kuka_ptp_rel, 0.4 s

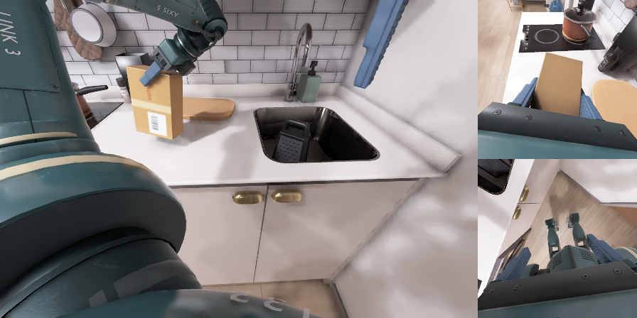R joints 152 8 -99 82 -29 99 -106, 287 27 289, 0 0 -100, 0 -100 0, 110. L joints -13 140 -2 92 -82 107 -63, 317 573 194, -48 64 -60, 85 51 -14, 69. Torso joints 348. Camera 93 58 324, 58 53 -63, 67 -74 0

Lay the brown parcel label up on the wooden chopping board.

L: PTP_REL {A1 -5.76, A2 1.18, A3 2.53, A4 -4.68, A5 -7.44, A6 -4.03, A7 -15.92}
L: GRIP(59.0)
